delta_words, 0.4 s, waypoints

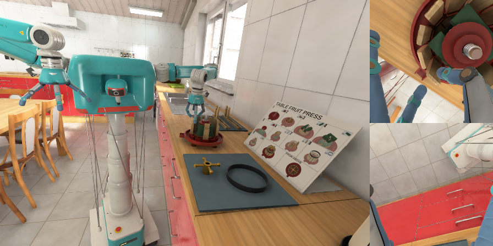R -432 171 597, 0 100 -1, 80 0 59, 126, tips 0 -95 108, 95 0 109, 0 95 109, -93 0 110. L 73 263 914, -1 99 14, 100 1 1, 24, tips 0 19 122, 85 0 116, 0 -18 122, -86 0 116. Base. Camera 416, 3 32 95, 100 -8 0

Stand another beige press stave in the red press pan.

R right 0t500500500i500500500m500500500r498500498 L right 41 up 30 away 79 ccw 1 open 3t500501501i510500493m500498501r490500492 B500500500
